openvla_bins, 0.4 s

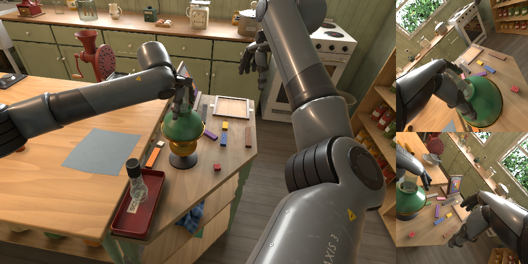R 163 -164 655, -3 75 66, -31 -63 71, 85, tips 17 -4 124, 28 97 125, 6 98 124, -17 98 121. L -50 -85 725, 1 75 66, -37 61 -70, 96, tips 17 11 122, 29 -104 124, 6 -105 125, -18 -105 121. Camera 663, 4 -76 -65

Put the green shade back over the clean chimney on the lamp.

128 128 128 128 128 128 226 128 128 128 128 128 128 128 128 128 128 128 128 129 94 99 128 128 128 255 128 128 128 128 128 128 128 128 128 128 128 128
